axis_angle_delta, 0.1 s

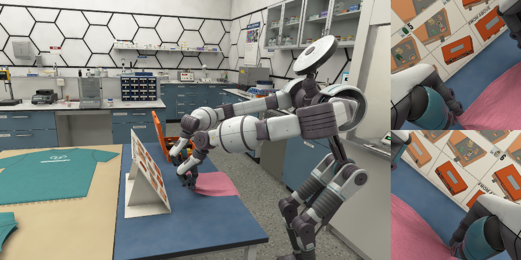R 831 52 856, -26 -5 -96, 91 31 -26, 0, tips 18 53 153, 27 66 156, 9 55 79. L 797 265 857, -27 -4 -96, -96 5 26, 0, tips 13 -60 150, 32 -56 152, 9 -56 79. Base. Camera 903 1322 1445, -10 -95 -28, -99 10 3

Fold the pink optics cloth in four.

right position: 4.0 0.5 0.2; rotation: 0.29 -0.94 -0.17 3.0; thumb: 0.5 1.8 -0.6; index: 0.2 -2.0 -0.8; middle: 0.0 0.0 0.0
left position: 4.0 0.5 0.1; rotation: -0.08 -1.00 0.00 3.0; thumb: 1.0 -0.9 -0.4; index: -0.3 1.1 -0.6; middle: 0.0 0.0 0.0
base: 0.0 0.0 0.0
